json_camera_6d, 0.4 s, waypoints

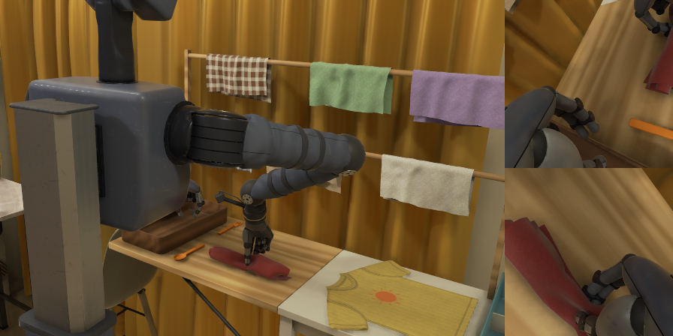R -10 268 1423, -15 99 -6, 30 11 95, 1, tips 16 40 123, 23 56 124, 7 57 124, -10 43 56, -22 42 51. L -204 142 1557, -4 96 28, -96 5 -29, 26, tips 15 -26 124, 24 -67 126, 6 -68 125, -10 -40 66, -21 -39 59. Base. Camera 680, 4 -96 -28
{"right": {"position": [-0.010, 0.268, 1.423], "rotation": [-0.942, -0.126, 0.312, 0.299, 0.108, 0.948], "gripper": 0.001, "thumb": [0.016, 0.040, 0.123], "index": [0.023, 0.056, 0.124], "middle": [0.007, 0.057, 0.124], "ring": [-0.010, 0.043, 0.056], "little": [-0.022, 0.042, 0.051]}, "left": {"position": [-0.204, 0.142, 1.557], "rotation": [0.287, 0.276, -0.917, -0.957, 0.046, -0.286], "gripper": 0.026, "thumb": [0.015, -0.026, 0.124], "index": [0.024, -0.067, 0.126], "middle": [0.006, -0.068, 0.125], "ring": [-0.010, -0.040, 0.066], "little": [-0.021, -0.039, 0.059]}, "base": [0.000, 0.000, 0.000]}

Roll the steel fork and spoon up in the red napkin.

{"right": {"position": [-0.006, 0.269, 1.428], "rotation": [-0.942, -0.126, 0.312, 0.256, 0.335, 0.907], "gripper": 0.000, "thumb": [0.016, 0.053, 0.118], "index": [0.022, 0.052, 0.122], "middle": [0.006, 0.051, 0.121], "ring": [-0.010, 0.043, 0.056], "little": [-0.021, 0.041, 0.052]}, "left": {"position": [-0.204, 0.142, 1.557], "rotation": [0.287, 0.275, -0.917, -0.957, 0.046, -0.286], "gripper": 0.027, "thumb": [0.015, -0.026, 0.124], "index": [0.024, -0.068, 0.126], "middle": [0.007, -0.067, 0.126], "ring": [-0.010, -0.040, 0.065], "little": [-0.021, -0.039, 0.059]}, "base": [0.000, 0.000, -0.001]}
